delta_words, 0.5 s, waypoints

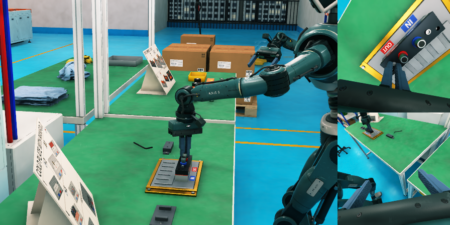R 459 356 2249, -56 57 -60, -73 0 69, 110. L 66 555 1523, 1 100 0, -93 1 -37, 8. Base. Camera 626, 0 26 97, 100 -2 0

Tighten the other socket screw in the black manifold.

R right 0 L right 7 near 1 tipaway 1 cw 69 close 8 B500500500
